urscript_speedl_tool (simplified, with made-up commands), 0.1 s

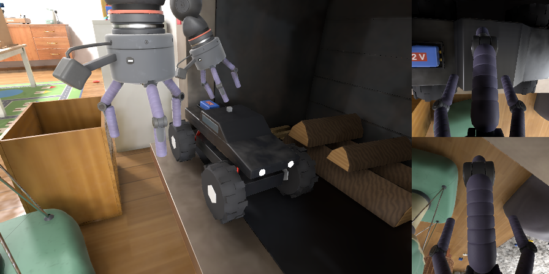R -82 157 319, 1 100 0, 100 -1 -9, 102. L 55 179 650, 42 91 4, 77 -33 -55, 81. Camera 426, 0 44 90, 100 0 0

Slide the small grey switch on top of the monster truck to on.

right: speedl(in_tool([0.000, 0.000, 0.000, 0.00, 0.00, 0.00]), a=5)
right: rq_move(0)
left: speedl(in_tool([-0.144, -0.050, -0.172, 0.09, -0.14, -0.02]), a=5)
left: rq_move(21)
